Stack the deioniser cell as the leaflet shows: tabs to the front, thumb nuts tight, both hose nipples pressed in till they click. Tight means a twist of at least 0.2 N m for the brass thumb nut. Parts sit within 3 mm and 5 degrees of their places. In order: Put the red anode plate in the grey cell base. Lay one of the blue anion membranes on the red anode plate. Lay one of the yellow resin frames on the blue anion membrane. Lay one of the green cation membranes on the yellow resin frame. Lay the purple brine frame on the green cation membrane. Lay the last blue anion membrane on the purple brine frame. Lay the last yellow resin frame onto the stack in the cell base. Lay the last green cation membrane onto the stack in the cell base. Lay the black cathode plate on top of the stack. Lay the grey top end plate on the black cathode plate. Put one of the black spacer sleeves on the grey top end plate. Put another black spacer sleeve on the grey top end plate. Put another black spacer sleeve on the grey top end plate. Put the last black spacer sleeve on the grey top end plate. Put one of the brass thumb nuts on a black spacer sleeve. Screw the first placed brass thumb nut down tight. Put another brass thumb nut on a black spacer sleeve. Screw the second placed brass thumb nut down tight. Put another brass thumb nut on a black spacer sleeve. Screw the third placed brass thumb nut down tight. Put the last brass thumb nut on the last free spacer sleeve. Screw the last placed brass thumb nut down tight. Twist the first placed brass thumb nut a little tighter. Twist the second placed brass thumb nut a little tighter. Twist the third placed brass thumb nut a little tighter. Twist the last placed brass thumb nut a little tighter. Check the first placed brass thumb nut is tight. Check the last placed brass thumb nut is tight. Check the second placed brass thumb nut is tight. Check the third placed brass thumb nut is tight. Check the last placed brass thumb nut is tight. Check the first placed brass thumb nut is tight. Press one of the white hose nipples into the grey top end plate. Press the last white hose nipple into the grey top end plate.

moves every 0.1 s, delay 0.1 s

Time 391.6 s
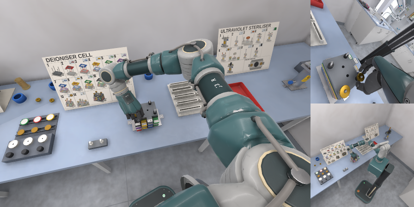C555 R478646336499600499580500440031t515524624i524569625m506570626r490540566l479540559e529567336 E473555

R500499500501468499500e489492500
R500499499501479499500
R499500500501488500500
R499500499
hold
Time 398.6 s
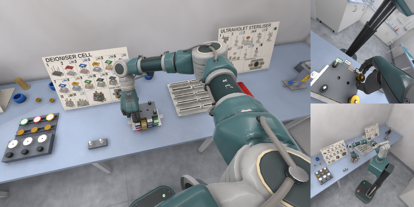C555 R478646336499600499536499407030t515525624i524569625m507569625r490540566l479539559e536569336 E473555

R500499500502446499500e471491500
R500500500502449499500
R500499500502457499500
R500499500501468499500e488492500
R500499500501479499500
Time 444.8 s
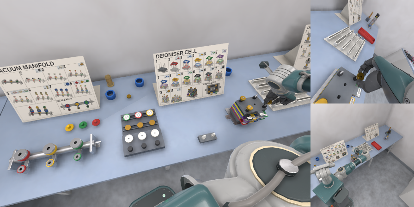C555 R638640351500600499598500522016t515530624i524562625m506560625r490543556l478542551e618547274 E473555

R499501499
R499501500
R500501499
hold
R499501499
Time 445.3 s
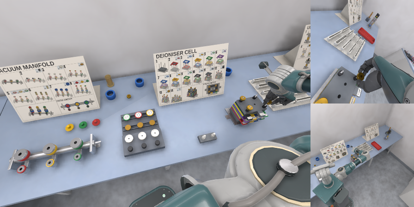C555 R638641351500600499598500522016t515530624i524562625m506560624r490543556l478542551e618547275 E473555

R500501500
R500500500
R500499501
hold
R500498500
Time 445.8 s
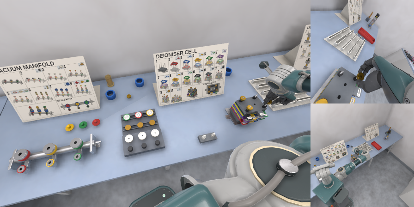C555 R638641351500600499598500522016t515530624i524562625m506560624r490543556l478542551e618547275 E473555

hold
R499499500
R498501500
hold
R499501499
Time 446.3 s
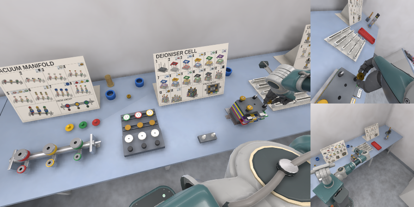C555 R638641352500600499598500522016t515530624i524562625m506560624r490543556l478542551e618547275 E473555

R499501498
R500500498
R501499497
R501499497
R500499497
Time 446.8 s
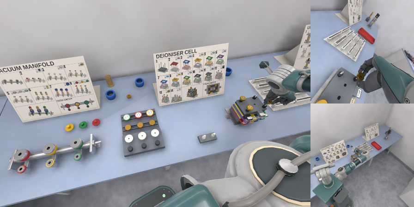C555 R638641351500600499598500522016t515530624i524562625m506560624r490543556l478542551e618547274 E473555

R498498497
hold
R498499498
R499500499
R499501499
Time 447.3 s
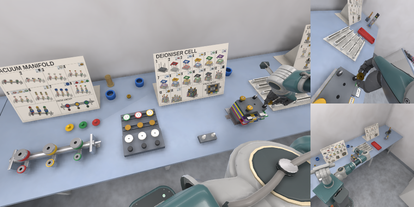C555 R638640350500600499598500522016t515530624i524562625m506560624r490543556l478542551e618547274 E473555

R499501499
R499501499t501519494i498490497m500493497
R499501500
R499501501
R498500500
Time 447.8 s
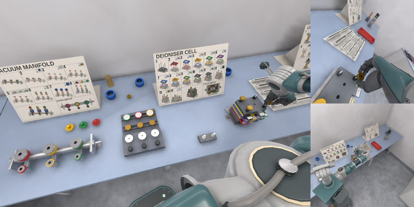C555 R638641351500600499598500522016t515530624i524562625m506560625r490543556l478542551e618547275 E473555

R497499500
hold
R497498500
R497498500
R497499500
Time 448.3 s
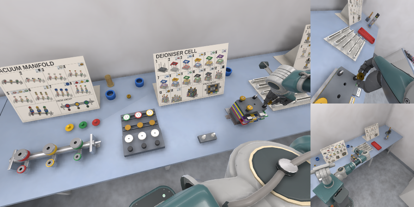C555 R637640351500600499598500522016t515530624i524563625m506561625r490543556l478542551e618547274 E473555

R498501499
R499501499
R500501499
hold
R501501498
R500499498
R500499499
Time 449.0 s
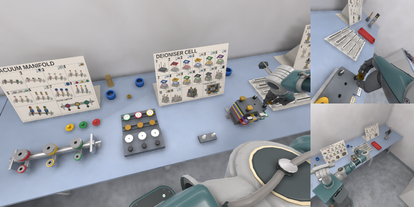C555 R638641351500600499598500522016t515530624i524562625m506560625r490543556l478542551e618547275 E473555

R500499500
R500498501
R498498501
R497499501
R498501500
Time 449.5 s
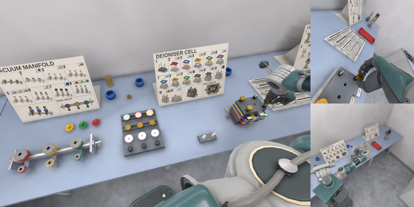C555 R637640351500600499598500522016t515530624i524563625m506561625r490543556l478542551e617547275 E473555

R499501499
R499501499
R500501498
R500501498
hold
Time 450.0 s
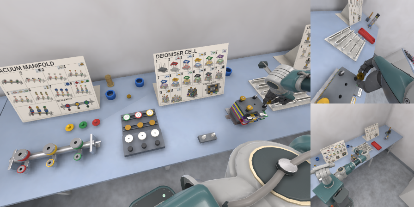C555 R637641352500600499598500522016t515530624i524563625m506561625r490543556l478542551e618547275 E473555

R500500499
R501499499
R501499499
R501498499
R501498500
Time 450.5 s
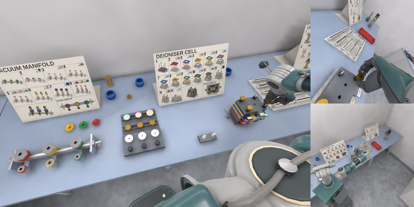C555 R638640351500600499598500522016t515530624i524563625m506561625r490543556l478542551e618547275 E473555

R499499500
R498501500
hold
R499501499
hold
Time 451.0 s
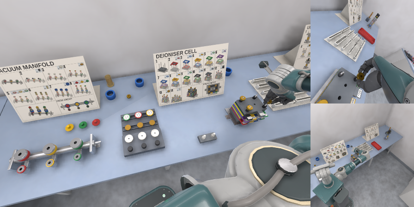C555 R638641352500600499598500522016t515530624i524563625m506561625r490543556l478542551e617547275 E473555

hold
hold
R500500498
R500499498
R500499499
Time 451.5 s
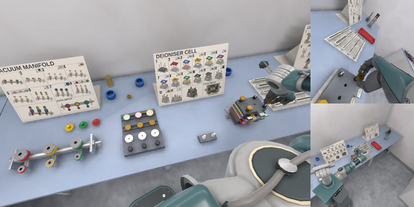C555 R638641351500600499598500522016t515530624i524563625m506561625r490543556l478542551e618547275 E473555

R501498498
hold
R500499498
R498500499
R498501499
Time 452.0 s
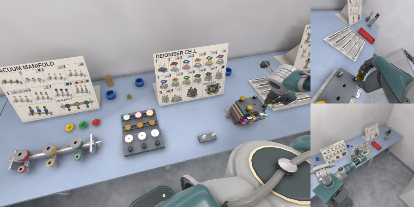C555 R639640351500600499598500522016t515530624i524563625m506561625r490543556l478542551e617547275 E473555

R498501499
R499501499
R499502499
hold
R499501500
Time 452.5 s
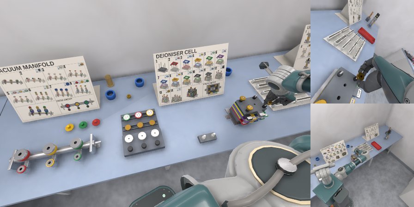C555 R638641351500600499598500522016t515530624i524563625m506561625r490543556l478542551e617547275 E473555

hold
R500501499
R500501499
hold
R499501499
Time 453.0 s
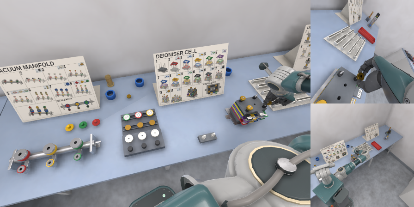C555 R638642351500600499598500522016t515530624i524562625m506561625r490543556l478542551e617547276 E473555

hold
R499501499
R499501499
hold
R499501499
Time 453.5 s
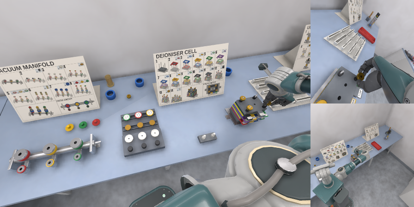C555 R638643351500600499598500522016t515530624i524562625m506561625r490543556l478542551e617547276 E473555

R499501499
hold
R499501500
hold
R499501499
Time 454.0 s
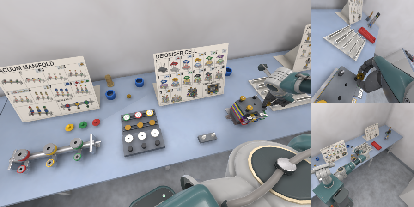C555 R638644351500600499598500522016t515530624i524562625m506561625r490543556l478542551e617548277 E473555

R499501499
hold
R499501500
hold
R499501499
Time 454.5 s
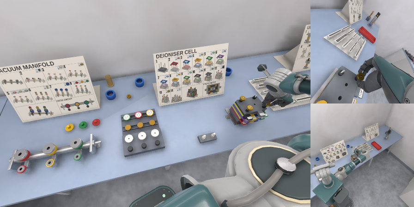C555 R638645351500600499598500522016t515530624i524562625m506561625r490543556l478542551e617548277 E473555

hold
R499501499
R499502499
hold
R499502500
hold
hold
R499501499t503519494i498489497
hold
R499499500
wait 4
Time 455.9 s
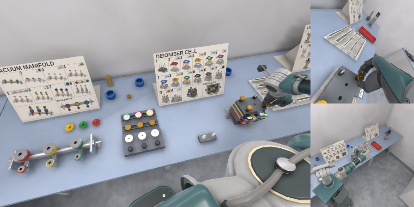C555 R638645351500600499598500522016t515530624i524562625m506560625r490543556l478542551e617548277 E473555

hold
R499500500501501500500t504522493i498488496m500492497
R499500501502505500500
R500500501501524500500t504522492i498488495
R500500501501545500500
R500501500500558500500
R499501500500561500500
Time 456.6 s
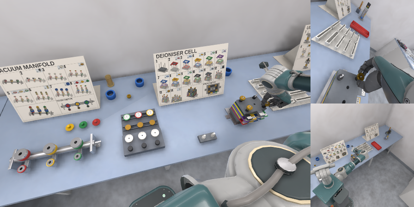C555 R639645351500600501598500482016t514530624i523561625m506560625r490543556l478542551e614552287 E473555

R499500499500561501500
R499500499500560501500
R499500499500556501500
R499500499500551500500
R498500499500540500500
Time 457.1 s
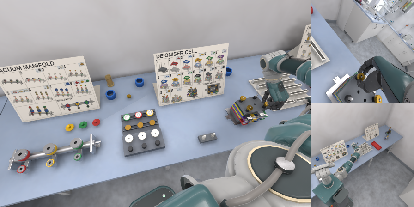C555 R639645351500600500538500408016t514531624i524562625m505561625r490543556l478542551e602561305 E473555

R498500499500522500500
hold
R499500498501501500500
hold
hold
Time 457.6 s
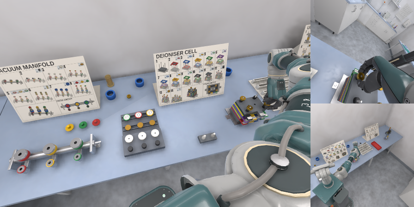C555 R638645351500600500511500401016t514531624i524562625m505561625r490543556l478542551e598565309 E473555

R499499498
hold
Rt505521493m500490496
hold
Rt505519494i498489496m500491496
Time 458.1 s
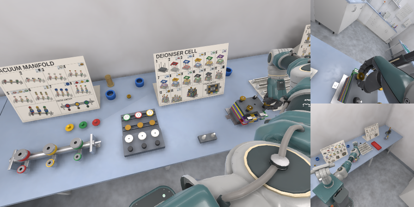C555 R638645351500600500511500401016t515531624i524562625m505561625r490543556l478542551e598565309 E473555

Rt502509498i499495499m500496499
R499500498500499500500t499500500i500501500m500501500
Rt499499500
R499500498500498500500t500499500i500501500m500502500
R500500498500486500500t500498500i500502500m500502500
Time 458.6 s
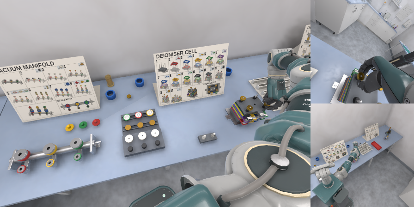C555 R638645351500600500513500401020t514529624i524565625m505563625r490543556l478542551e599565309 E473555

R500500498500470500500t500496500i500503500m500504500
R500499498500458499500t500496500i500505500m501506500r500498503l501498502
R499499498501452499500i500503500m501506500r500499503l500499502
R499499498500449500500m501503500r500498507l501498506
R499499499500448500500r500500504l500499504
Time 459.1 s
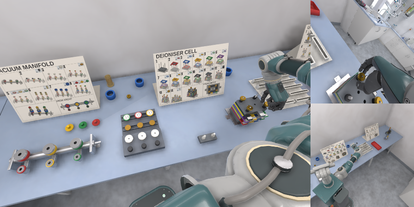C555 R639645351500600500573500432030t514525624i524569625m506570625r490541560l478540554e609556296 E473555

R499499499500447500500m500499500r500500504
R499499499500447500500r500500502l500500502
R499499499500447499500r500500502e514484465
R499499499500448499500r500500502l500500502
R498499499501448500500
